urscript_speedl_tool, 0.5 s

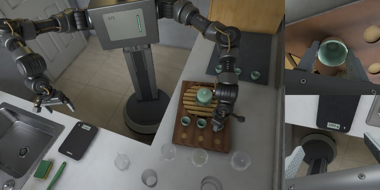R -524 713 517, 0 100 0, -100 0 -1, 110. L 259 942 485, 0 100 0, -70 0 -71, 47. Base. Camera 1010, -12 78 61, 99 16 0

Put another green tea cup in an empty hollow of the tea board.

speedl(in_tool([0.000, 0.000, 0.000, 0.00, 0.00, 0.00]), a=5) # right
rq_move(0) # right
speedl(in_tool([0.000, 0.000, 0.001, 0.00, 0.00, 0.00]), a=5) # left
rq_move(120) # left
set_base([0.000, 0.000, 0.000])
